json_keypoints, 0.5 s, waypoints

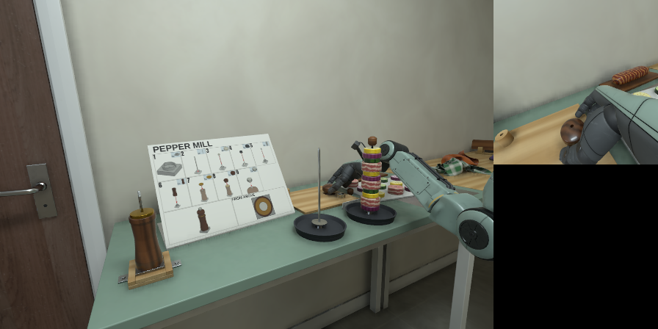R 472 -487 39, 70 12 -71, 16 -99 -1, 46, tips 20 12 149, 19 100 150, 8 52 89, -13 49 79. Base. Camera 404 488 325, 40 -90 -19, -92 -39 -6
{"arm": {"points": [388.1, -501.6, 123.4, 466.5, -455.0, 38.8, 477.2, -519.8, 38.5], "thumb": [19.8, 11.6, 149.0], "index": [19.4, 100.4, 150.5], "middle": [8.2, 52.4, 89.4], "ring": [-13.4, 48.6, 79.4]}, "base": [0.0, 0.0, 0.000]}

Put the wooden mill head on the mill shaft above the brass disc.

{"arm": {"points": [388.0, -501.4, 120.5, 467.1, -458.2, 35.9, 476.7, -516.6, 35.7], "thumb": [19.8, 16.6, 149.0], "index": [19.4, 97.4, 150.5], "middle": [8.2, 52.3, 89.4], "ring": [-13.5, 48.5, 79.0]}}
